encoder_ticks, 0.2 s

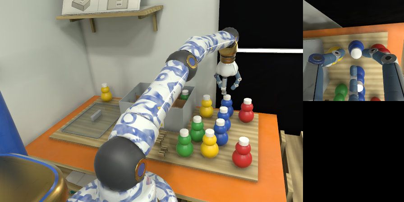R joints 5 65 -32 31 35 75 102, 747 -141 163, 24 2 -97, -54 -83 -15, 44, tips 0 -30 147, 26 15 147, -26 15 147. Torso joints 578. Base. Camera -252 -242 617, 80 39 -45, 39 -92 -9
2102,2793,1682,2404,2448,2898,3209,44,0,-30,147,26,15,147,-26,15,147,578,0,0,2048

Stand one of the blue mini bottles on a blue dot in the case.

2096,2806,1641,2422,2492,2882,3197,45,0,-30,147,26,15,147,-26,15,147,579,0,0,2048
